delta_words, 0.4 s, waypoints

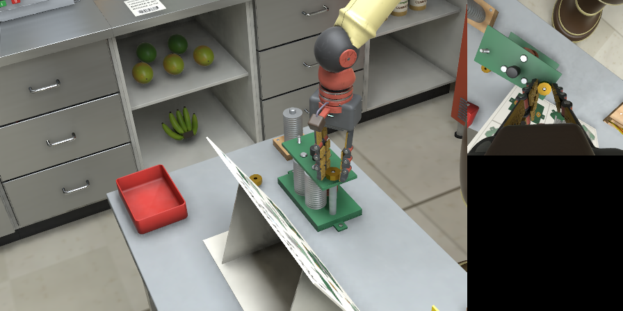R 136 826 1024, -1 100 0, 86 1 -51, 32. Base. Camera 968, -5 60 80, 100 9 0

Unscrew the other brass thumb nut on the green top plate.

R right 2 near 1 ccw 1 close 12 B500500500
